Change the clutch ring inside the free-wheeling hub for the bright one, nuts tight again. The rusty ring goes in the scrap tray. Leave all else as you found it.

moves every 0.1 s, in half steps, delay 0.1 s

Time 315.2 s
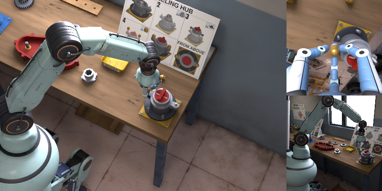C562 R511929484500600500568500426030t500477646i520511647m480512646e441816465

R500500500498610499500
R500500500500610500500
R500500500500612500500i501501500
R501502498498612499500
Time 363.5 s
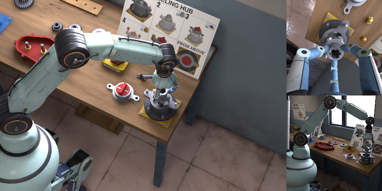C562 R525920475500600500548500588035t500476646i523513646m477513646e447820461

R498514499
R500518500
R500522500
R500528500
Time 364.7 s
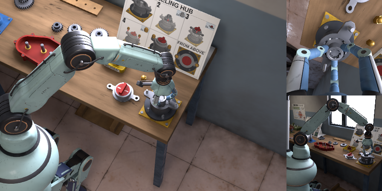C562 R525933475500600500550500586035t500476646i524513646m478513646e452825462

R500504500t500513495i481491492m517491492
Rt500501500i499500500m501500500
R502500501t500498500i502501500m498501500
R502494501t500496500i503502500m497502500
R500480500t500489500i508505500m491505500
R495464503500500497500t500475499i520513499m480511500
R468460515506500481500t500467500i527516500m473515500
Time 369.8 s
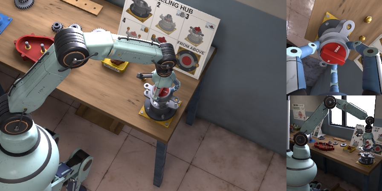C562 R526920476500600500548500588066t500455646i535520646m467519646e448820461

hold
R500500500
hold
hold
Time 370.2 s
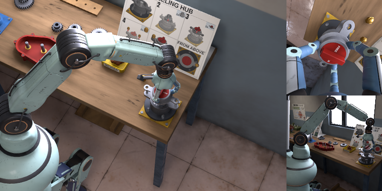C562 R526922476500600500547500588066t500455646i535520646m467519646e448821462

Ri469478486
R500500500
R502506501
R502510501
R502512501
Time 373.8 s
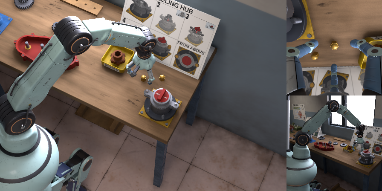C562 R507945511500600500451500587087t500448646i545526647m455526646e446828479

hold
hold
R502496501500500500500t500512500i490494500m511494500
hold
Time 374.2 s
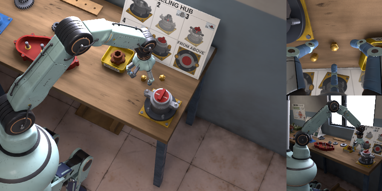C562 R507946511500600500451500587087t500449646i544526647m455526646e446829479

R502512501t500512500i490494500m510494500
R502530501t500512500i490494500m510494500
R502536501t500511500i490494500m510494500
R500530500t500512500i489494500m510494500
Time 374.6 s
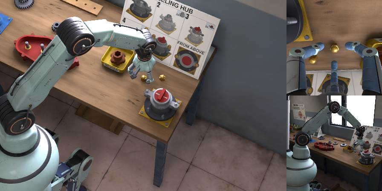C562 R508950512500600500451500587055t500466646i532518647m468518647e448830480

R498518499t500512500i489494500m510494500
R500510500t500512500i489494500m511494500
Rt500512500i489494500m511494500
Rt500507500i490494500m511494500
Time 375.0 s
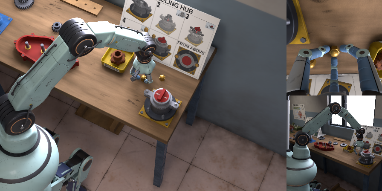C562 R508953512500600500451500587027t500480647i519511647m481511647e449833481

Rt500505498i492495497m507496497
Rt500510494i486491491m513493492
Rt500514492i481489487m518490488
Ri482490488m517491489
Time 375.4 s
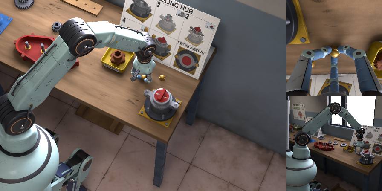C562 R508953512500600500451500587017t500484646i515508647m485508646e449833481

R500496500i483490489
R498488499501496498500
R498472496510480482500
R497458492516464466500
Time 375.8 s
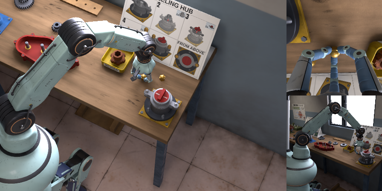C562 R508952512502600501448500586016t500485646i514508646m486508646e449832481

R496438483514454462500t500514493i482489489m517491490
R500424473508448464500
R502418459499448470500t500516492i480488487m520489488
R503420444492452479500t500518490i477486484m522488485
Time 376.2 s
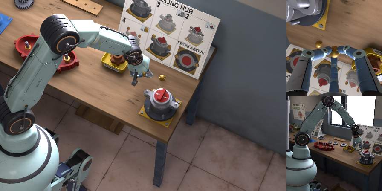C562 R508937507526595515423511563016t500485646i514508646m486508646e437817473

R508426430482454490500t500519489i476486483m523487484
R511436424477454502500
R511454427475454513500
R511470435475452523500
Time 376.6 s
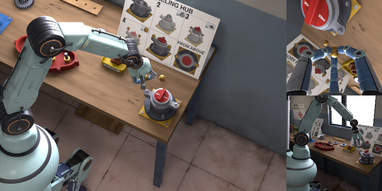C562 R510922492526596513407521531015t500485645i514509646m486508645e428808464

R510490455474456533500
R510502474478462537500
R506506487486476525500
hold
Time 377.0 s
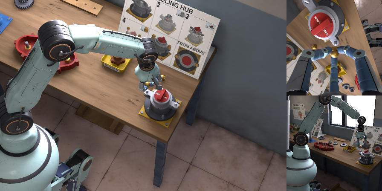C562 R511920484502600501400502499015t500485645i514509646m486508645e436812463

hold
hold
R500514503
R499524504
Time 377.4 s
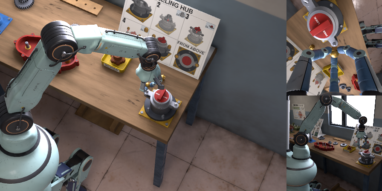C562 R511921483500600500400500497015t500485645i514509646m486508645e438814464

R499526502
R500522500t500516491i480486486m520489487
R500518500t500512494i484489490m516492491
R500516500
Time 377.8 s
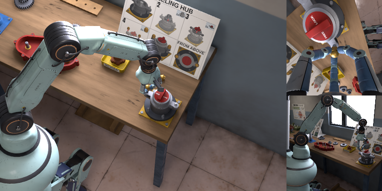C562 R511926484500600500400500497016t500485645i514508646m486508645e440815465

R500514500
R500514500m515491491
R500512500t500514493i482489489m516490490
R500508500
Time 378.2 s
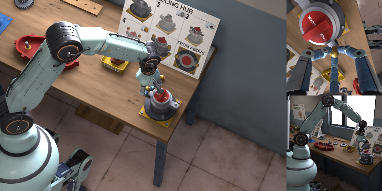C562 R511929483500600500400500497016t500485645i515508646m486508645e441817465

Rt500516491i479487486m519489488
Rt500518490i477486484m521487486
Ri476485483m522487485
Rt500518490
R500502503500508500500
R500502503500544500500
R500502500500586500500
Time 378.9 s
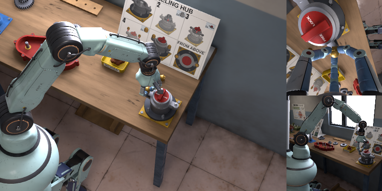C562 R511930483500600500400500500016t500485645i515508646m486508645e441817465

R500502500500606500500
R499502502500610500500
R499502502500610500500
R499502502500610500500i475487484m520486486
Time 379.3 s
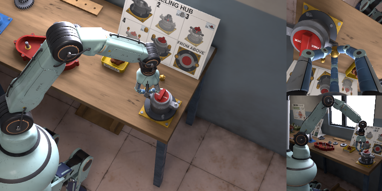C562 R511930483500600500424500565016t500485645i515507646m487508645e441817465

R499502502500612500500
R500502503500610500500
R500502503500610500500
R500502503500610500500
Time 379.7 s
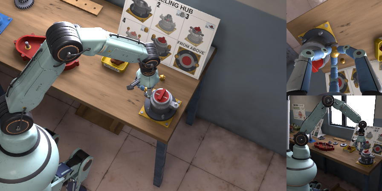C562 R511930483500600500495500600016t500485645i515507646m486507645e441817465

R500502503500610500500
R500502503500610500500
R500502503500610500500
R500502503500612500500
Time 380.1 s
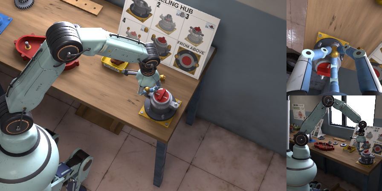C562 R511930483500600500569500573016t500484645i514508646m486507645e441817465

R500502503498610499500
R500502503498610499500
R500502503500608500500
R500502503500610500500
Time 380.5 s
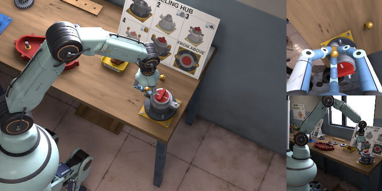C562 R510930483500600500600500499016t500485645i514508646m485507645e441817465

R500502503500610500500
R500502503498610499500
R502502501498608499500i478485484m523487485
R502502501500610500500
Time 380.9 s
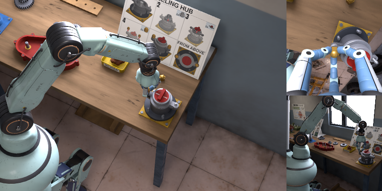C562 R510930483500600500568500427016t500485645i513509646m485507645e441817465

R502502501500612500500
R500502503498612499500
R500502503498610499500
R502502501500602500500
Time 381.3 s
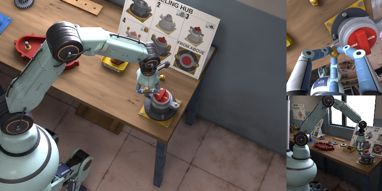C562 R511930483500600500494500400016t500485645i514508646m485508645e441817465

R502502501500566500500
hold
hold
R500502503500502500500
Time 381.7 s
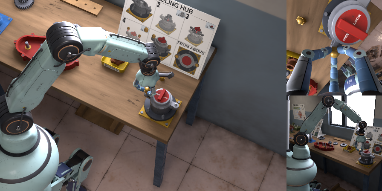C562 R511930483500600500448500415016t500485645i514508646m486508645e441817465

hold
hold
R500502503500498500500t500514493i482488489m517490490
R500500503500496500500t500505498i494496497m506496497
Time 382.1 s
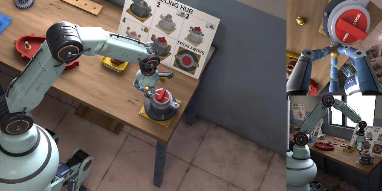C562 R511930483500600500447500415016t500485645i514508646m486508645e441817465

R500496503500490500500t500499500i501500500m499500500
R502494501500478500500t500497500i502501500m497501500
R500494500500442500500t500496500i503501500m497502500
R500496500502406501500
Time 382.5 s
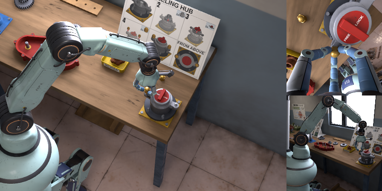C562 R511929484500600500455500411020t500484645i516510646m483509646e441817465

R500498500502390501500
R500500500502384501500
R500500500500386500500
R500500500500386500500
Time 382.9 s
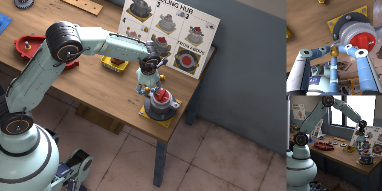C562 R511929484500600500530500405025t500481646i518511646m481511646e441817465

R500500500502384501500t500498500i501500500
R500500500502386501500t500498501i501501500m499500500
R500500500500386500500
R500500500500384500500
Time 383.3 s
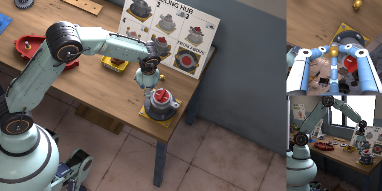C562 R511929484500600500592500461027t500479646i519511646m481511646e441817465

R500500500502386501500t500499500m500501500
R500502500502384501500i501500500
R500502500500386500500t500499500
R500500500500384500500m499501501
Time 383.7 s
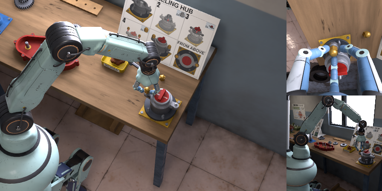C562 R511929484500600500590500544028t500478646i519511646m481510646e441816465

R500500500502386501500
R500500500502384501500
R500500500500382500500
R500500500500384500500
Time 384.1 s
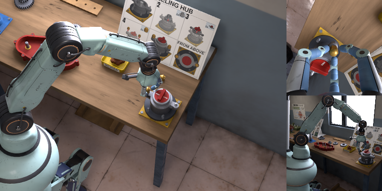C562 R511929484500600500525500597029t500478646i520511646m480512647e441817465

R500500500500386500500
R500500500502386501500
R500500500502384501500
R500500500500386500500
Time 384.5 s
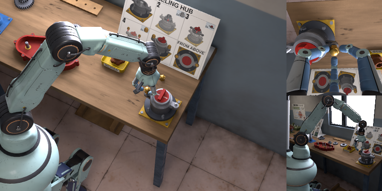C562 R511929484500600500442500581029t500478646i520511646m480512647e441817465

R500502500500386500500
R500504500500392500500
R500504500500432500500
hold
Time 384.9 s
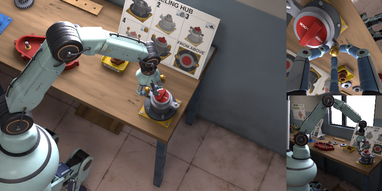C562 R511929484500600499401500511029t500478646i520511646m480512647e441817465

hold
hold
R500500500500502500500t500510500i490495500m510494500
R500500497500504500500t500504499i494497498m507496498
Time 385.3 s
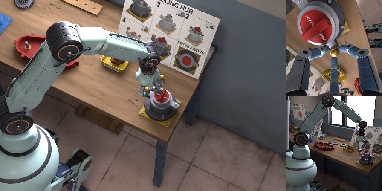C562 R511930484500600499400500500029t500478646i520511646m480511647e441817465

R500500497500506500500t500503500i497498500m504498500
R500500500500514500500t500503499i497498498m503498498
R500500500500550500500t500512495i487492493m514492493
R500500500500592500500t500519491i477487487m523487486
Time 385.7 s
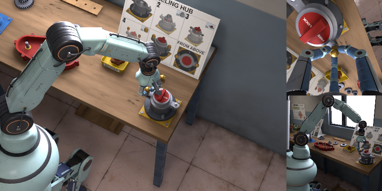C562 R511930483500600499401500511019t500483646i516509646m485509646e441817465

R500500500500612500500t500521488i473485482m526485482
R500498500498618499500i474486483m525485483
R500498500498616499500m524485483
R500498500500616500500
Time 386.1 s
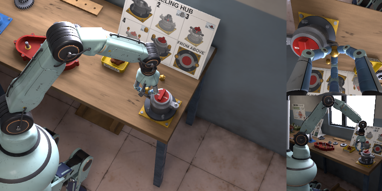C562 R511930483500600500441500581016t500484646i515508646m487508646e441817465

R499498502500614500500
R499498502498618499500
R499498502498618499500
R499498502500616500500
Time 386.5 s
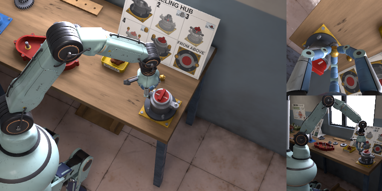C562 R511930483500600500524500597016t500484646i515508646m487507646e441817465

R499498502500616500500
R500498503500616500500
R500498503500616500500
R500498503498616499500
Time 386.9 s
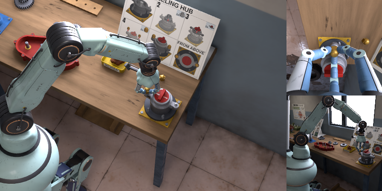C562 R511930483500600500589500545015t500484646i514508646m487507646e441817465

R500498503498616499500
R500498503500616500500
R500498503500618500500
R500498503498618499500
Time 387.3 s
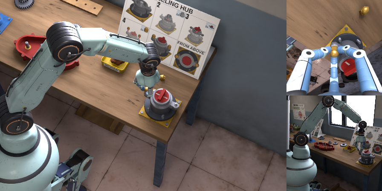C562 R511930483500600500592500461015t500484646i514508646m486507646e441817465

R500498503498616499500
R502498501498616499500
R502498501500616500500
R502498501501616498500
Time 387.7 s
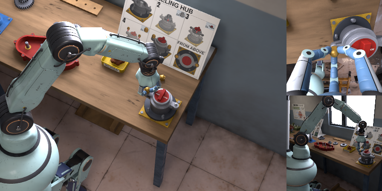C562 R510930483500600499529500404015t500484646i514508646m486507646e441817465

R502498501498616499500
R502500501498610499500
R502498501500568500500
R502498501500526500500
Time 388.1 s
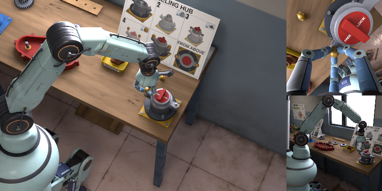C562 R510930483500600500451500413015t500484646i514508646m486508646e441817465

hold
hold
R502498501500498500500t500515492i481489489m520488488
R502496501500494500500t500505498i493496497m507496497
R502494501500490500500t500499500i501500500m499500500
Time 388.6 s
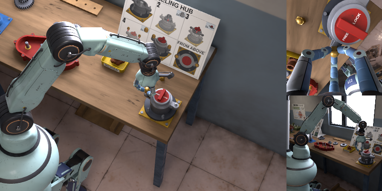C562 R511930483500600500447500415016t500484646i514509646m486508646e442817465

R500492500501478498500t500497500i503501500m498501500
R500494500501440498500t500495499i504501499m497502499
R500498500500404500500t500496500
R500500500502390501500t500498500i502501500
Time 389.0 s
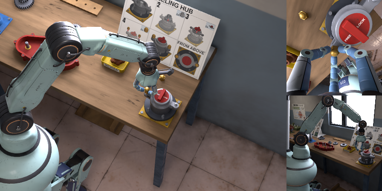C562 R511929483500600500468500405022t500481646i517510646m483509647e441816465

R500500500502384501500m499501500
R500500500500384500500
R500502500500384500500m499501500
R500502500502384501500t500499500
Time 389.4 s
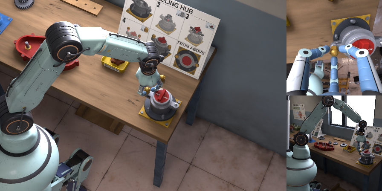C562 R511929484500600500550500413026t500479646i519511646m482510646e441816465

R500500500502386501500t500498501i501500500m499501500
R500500500500384500500
R498500499500382500500
R500500500502382501500
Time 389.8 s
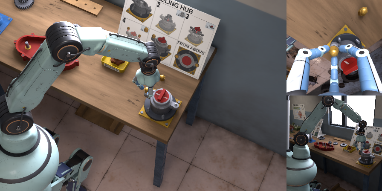C562 R511929484500600500598500482029t500478646i519511646m481511646e441816465

R500500500502384501500
R500500500500382500500
R500500500500384500500
R500500500502386501500
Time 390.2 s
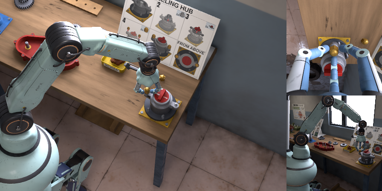C562 R511929483500600500577500564029t500477647i520511646m481511646e441816465

R500500500502384501500
R500500500500382500500
R500500500500384500500
R500500500500384500500
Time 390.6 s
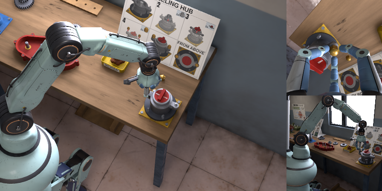C562 R511929483500600500501500600029t500477647i520511646m481511646e441816465

R500500500500382500500
R500500500502386501500
R500500500502384501500
R500504500500384500500
